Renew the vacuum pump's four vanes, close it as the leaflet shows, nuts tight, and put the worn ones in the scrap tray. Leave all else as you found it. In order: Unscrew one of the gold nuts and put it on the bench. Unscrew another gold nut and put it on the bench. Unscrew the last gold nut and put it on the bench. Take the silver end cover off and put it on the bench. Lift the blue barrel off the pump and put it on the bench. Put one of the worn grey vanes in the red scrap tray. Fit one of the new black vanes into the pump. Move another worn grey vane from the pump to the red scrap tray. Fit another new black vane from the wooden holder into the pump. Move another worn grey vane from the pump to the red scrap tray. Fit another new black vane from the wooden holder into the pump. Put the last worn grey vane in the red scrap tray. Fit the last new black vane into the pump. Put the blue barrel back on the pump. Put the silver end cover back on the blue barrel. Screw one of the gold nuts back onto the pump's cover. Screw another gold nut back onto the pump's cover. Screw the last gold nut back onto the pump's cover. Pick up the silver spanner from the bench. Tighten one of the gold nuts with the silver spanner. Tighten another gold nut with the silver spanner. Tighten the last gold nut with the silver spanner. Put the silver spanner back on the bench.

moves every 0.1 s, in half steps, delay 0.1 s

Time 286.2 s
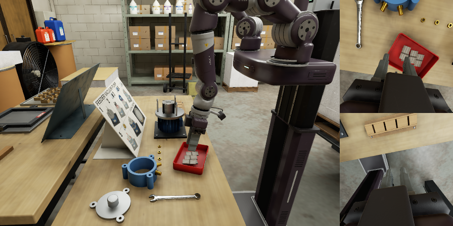C523 R547581577500600500497500600020e557455567 L519609415479598496496503600037e531483417

B508500500
B521500500
B535500500
B544500500
B547500500
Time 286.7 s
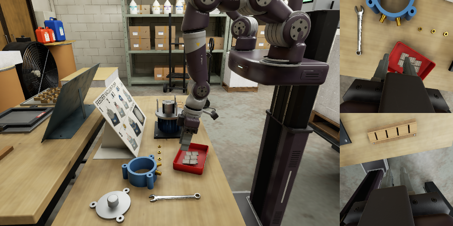C523 R534580577499600500498500600020e543455567 L506608414479598496496503600037e517483416

B543501500
B534501500
B520500500
hold
hold
